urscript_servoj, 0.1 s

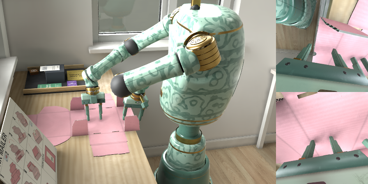R joints 57 22 -79 74 96 -78 -33, 458 -65 18, -8 30 -95, -98 -21 1, 49. L joints 68 -1 -115 100 73 -86 61, 275 -65 21, 16 -7 -98, 97 20 15, 69. Torso joints 431. Base. Camera 298 1285 839, -3 -89 -45, -100 2 4
servoj([0.9865, 0.3830, -1.3875, 1.2829, 1.6756, -1.3620, -0.5699]) # right
rq_move(142) # right
servoj([1.1865, -0.0173, -2.0147, 1.7459, 1.2823, -1.5032, 1.0696]) # left
rq_move(95) # left
set_torso([0.431])
set_base([0.000, 0.000, 0.0000])

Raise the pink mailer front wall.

servoj([0.9772, 0.3693, -1.3860, 1.2502, 1.6705, -1.3512, -0.5929]) # right
rq_move(141) # right
servoj([1.1724, -0.0101, -2.0167, 1.7115, 1.2636, -1.4725, 1.0307]) # left
set_base([0.000, 0.000, 0.0001])
